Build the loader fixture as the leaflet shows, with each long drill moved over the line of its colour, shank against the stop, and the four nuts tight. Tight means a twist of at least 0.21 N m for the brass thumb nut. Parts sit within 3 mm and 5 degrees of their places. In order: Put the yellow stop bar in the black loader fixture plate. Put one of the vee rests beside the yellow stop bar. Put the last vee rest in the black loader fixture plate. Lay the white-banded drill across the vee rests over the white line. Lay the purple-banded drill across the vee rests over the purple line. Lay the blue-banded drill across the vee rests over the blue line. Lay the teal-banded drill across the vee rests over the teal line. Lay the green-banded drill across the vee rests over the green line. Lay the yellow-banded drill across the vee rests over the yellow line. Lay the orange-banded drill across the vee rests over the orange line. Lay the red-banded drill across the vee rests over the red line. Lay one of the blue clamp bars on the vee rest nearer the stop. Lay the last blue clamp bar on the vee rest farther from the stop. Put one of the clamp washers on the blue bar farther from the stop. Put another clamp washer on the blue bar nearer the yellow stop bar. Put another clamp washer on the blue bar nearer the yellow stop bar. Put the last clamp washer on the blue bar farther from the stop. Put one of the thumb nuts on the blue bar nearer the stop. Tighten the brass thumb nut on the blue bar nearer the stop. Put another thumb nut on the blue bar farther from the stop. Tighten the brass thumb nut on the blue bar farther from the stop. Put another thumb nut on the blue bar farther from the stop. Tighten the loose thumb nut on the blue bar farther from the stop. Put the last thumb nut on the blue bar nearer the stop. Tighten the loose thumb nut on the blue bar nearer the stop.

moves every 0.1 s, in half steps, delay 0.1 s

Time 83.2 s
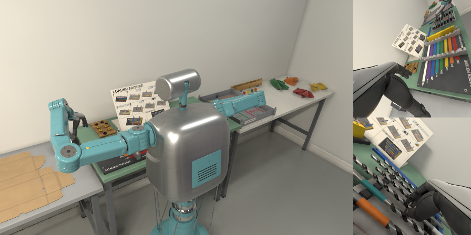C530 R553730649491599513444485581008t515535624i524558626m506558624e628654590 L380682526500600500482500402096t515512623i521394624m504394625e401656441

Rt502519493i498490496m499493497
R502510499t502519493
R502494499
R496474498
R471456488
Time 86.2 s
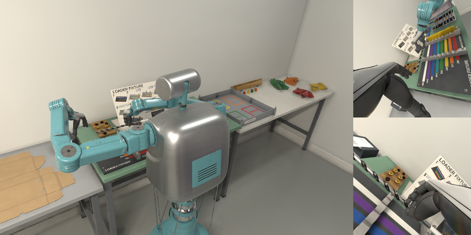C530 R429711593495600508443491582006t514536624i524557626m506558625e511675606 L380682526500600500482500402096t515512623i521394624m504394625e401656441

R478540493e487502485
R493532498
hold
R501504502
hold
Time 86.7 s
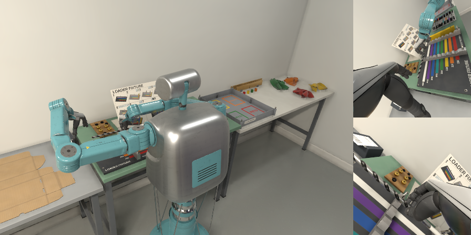C530 R424719591495600508443490582006t514536624i524557626m506558625e506674602 L380682526500600500482500402096t515512623i521394624m504394625e401656441

hold
R503514503500502500500
R504530505500506500500
R505536506
R504532505500504500500
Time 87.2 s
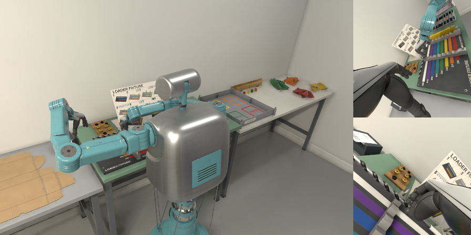C530 R425723592495600508445490583006t514536624i524557626m506558625e507676601 L380682526500600500482500402096t515512623i521394624m504394625e401656441

R505522506
R507516505
R508506506
R510502505
hold
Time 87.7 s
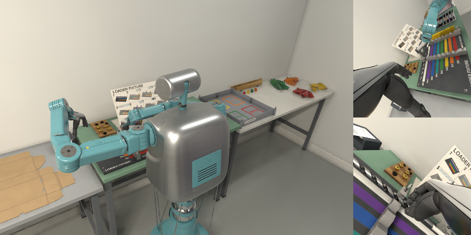C530 R426727593495600508446490584006t515536624i524557626m506558624e508679602 L380682526500600500482500402096t515512623i521394624m504394625e401656441

hold
hold
R500498500
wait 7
R500500500t502513496i498493498m500494498
R501502502t501504499i499498499m500498499
R503504500t500499500i500501500m500501500
Rt500499500i500501500m500502500
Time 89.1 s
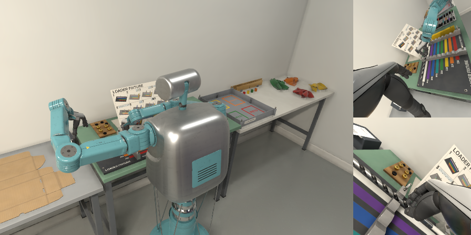C530 R427727594495600508446490584008t515535624i524558626m506559625e508679602 L380682526500600500482500402096t515512623i521394624m504394625e401656441

Rt500498500i500502500m500502500
Rt500498500i500502500m500502500
Rt500497500i500503500m500502500
Rt500498500
Ri500503499
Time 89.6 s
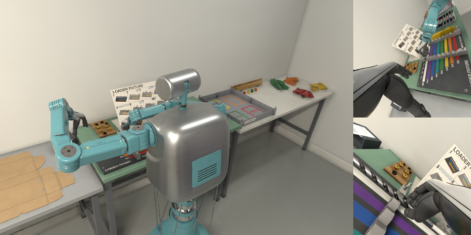C530 R427728594495600508446490584014t514532624i524561626m506562625e509679602 L380682526500600500482500402096t515512623i521394624m504394625e401656441

Rt501499500
hold
Rt500499500m500501500
R500496500
R503476500500498500500i500499500
R511460504500492500500
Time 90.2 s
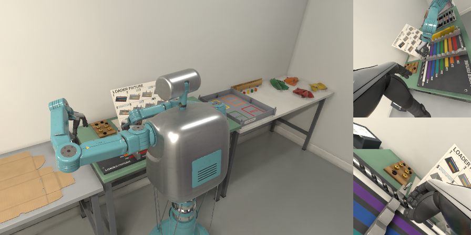C530 R427727594495600508446490584017t515531624i524564625m506563625e509679602 L380682526500600500482500402096t515512623i521394624m504394625e401656441

R531462508500480500500
R549474513500468500500
R558482518500462500500
R560486517500462500500e579486558
R558488516500462500500
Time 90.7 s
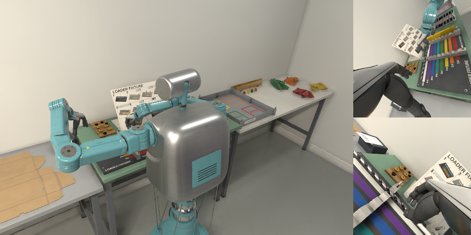C530 R436719596493599507430490571017t515531624i524563625m506563625e520676613 L380682526500600500482500402096t515512623i521394624m504394625e401656441

R558490516500462500500
R560492517500460500500
R560494517500460500500t500499500i500501500
R560494517500462500500t501503500i499499500m500499500
R557496517500462500500t500499500i500501500m500501500
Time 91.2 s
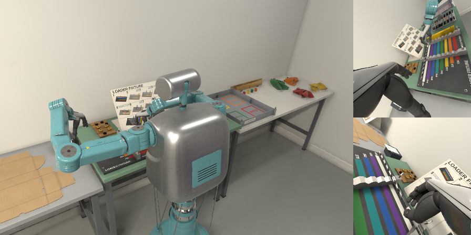C530 R451717600490599505410489542017t515531624i524563625m506563625e542673624 L380682526500600500482500402096t515512623i521394624m504394625e401656441

R557498517499462498500t501505499i500498500m500498500
R558500518499462498500t500498500i500501500m500501500e583478510
R560502517500462500500t500504500i500499500m500498500e581476504
R560502517500462500500t501509498i499496499m500496499
R560502517499460498500t501515495i499493498m500493497
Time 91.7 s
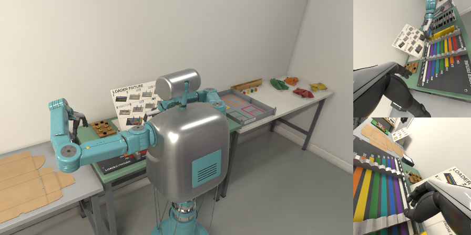C530 R466716604489599502401489509015t515533624i524563625m506563625e564669628 L380682526500600500482500402096t515512623i521394624m504394625e401656441

R558500518499460498500t500496501i500500501m500501501
R557500517500462500500
R558500516500462500500
R558502516500460500500
R558502518499460498500t500499500
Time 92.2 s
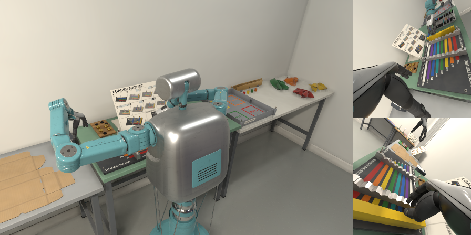C530 R482716608489599498404488475014t515533624i523561626m506562625e581666625 L380682526500600500482500402096t515512623i521394624m504394625e401656441

R557500517499460498500
R558498516498460501500
R558500516498460501500
R558502516500460500500m500499500
R557502517500460500500
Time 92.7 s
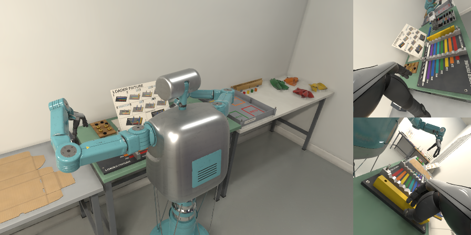C530 R497716613489599493419487443015t515532624i523562626m506562626e590667622 L380682526500600500482500402096t515512623i521394624m504394625e401656441

R557500517500460500500
R558500516500462497500
R558500516500462497500i500499499
R558502518499460498500i500499500e503492500
R558502518500460500500
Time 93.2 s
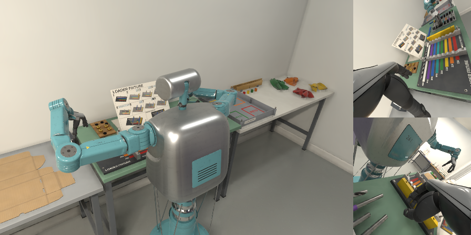C530 R512716617492599490443487419014t515532624i523561626m506561626e594668621 L380682526500600500482500402096t515512623i521394624m504394625e401656441

R557500517502462499500
R558500516500462497500m500499500
R558502516499460498500t500501501
R557502517499460498500
R557502517502460499500t500501500
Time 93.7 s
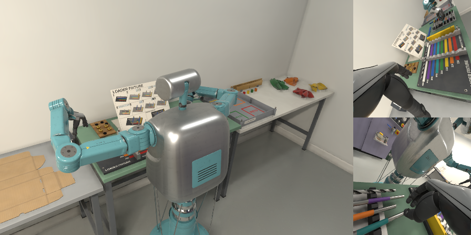C530 R528716621496599487475486404014t515532624i523561626m506561626e595667621 L380682526500600500482500402096t515512623i521394624m504394625e401656441

R557502517502462499500
R558506516500462497500
R558508516500462497500
R557510517499460498500
R557510517499460498500
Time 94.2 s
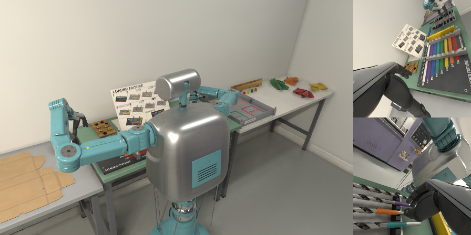C530 R543717625501599486509486401012t515533624i523561626m506561626e596667620 L380682526500600500482500402096t515512623i521394624m504394625e401656441

R556514515500462500500e510486496
R557516514502462499500e510474496
R557516514502462499500e510470496
R554518514499464498500e506474498
R543516513499470498500e506482498
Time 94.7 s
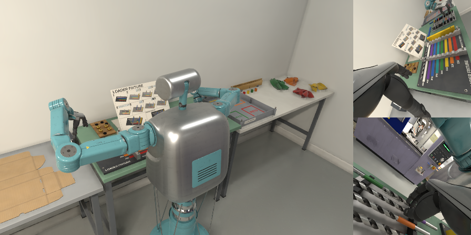C530 R558721629506599487542486411012t515533624i523561626m506561626e598663619 L380682526500600500482500402096t515512623i521394624m504394625e401656441

R532510509502478499500e507490496
R517506504502488499500e507496496
hold
hold
R498500501500500500500
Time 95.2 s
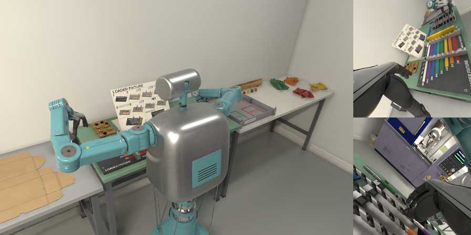C530 R566724631508599488557485419012t515533624i523561626m506561626e600661618 L380682526500600500482500402096t515512623i521394624m504394625e401656441

R500500500
hold
R499510498
R499524498
R499530498
R500528500
